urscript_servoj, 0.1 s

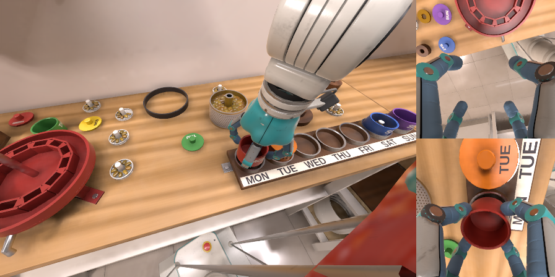R joints 67 49 -104 138 45 -78 -9, 247 -204 65, 12 -6 -99, -50 86 -12, 52, tips 0 -32 123, 32 0 123, 0 34 123, -33 0 123. L joints 104 82 -103 137 -80 69 -5, 314 277 265, 0 -1 -100, 25 -97 0, 76, tips 0 45 123, 45 0 123, 0 -45 123, -45 0 123. Torso joints 586. Base. Head -30 52. Camera 142 -37 313, 54 -31 -79, -50 -87 0
servoj([1.1615, 0.8607, -1.8207, 2.4149, 0.7902, -1.3592, -0.1492]) # right
rq_move(150) # right
set_thumb([0.000, -0.032, 0.123]) # right
set_index([0.032, 0.000, 0.123]) # right
set_middle([0.000, 0.034, 0.123]) # right
set_ring([-0.033, 0.000, 0.123]) # right
servoj([1.8155, 1.4288, -1.7995, 2.3945, -1.4030, 1.2006, -0.0850]) # left
rq_move(101) # left
set_thumb([0.000, 0.045, 0.123]) # left
set_index([0.045, 0.000, 0.123]) # left
set_middle([0.000, -0.045, 0.123]) # left
set_ring([-0.045, 0.000, 0.123]) # left
set_torso([0.586])
set_base([0.000, 0.000, 0.0000])
set_head([-0.5190, 0.9021])

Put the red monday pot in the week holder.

servoj([1.1423, 0.8511, -1.8314, 2.3933, 0.7668, -1.3501, -0.1525]) # right
rq_move(179) # right
set_thumb([0.000, -0.018, 0.119]) # right
set_index([0.013, 0.000, 0.116]) # right
set_middle([0.000, 0.013, 0.116]) # right
set_ring([-0.013, 0.000, 0.116]) # right
set_index([0.044, 0.000, 0.123]) # left
set_middle([0.000, -0.044, 0.123]) # left
set_ring([-0.044, 0.000, 0.123]) # left
set_base([0.000, 0.000, 0.0004])
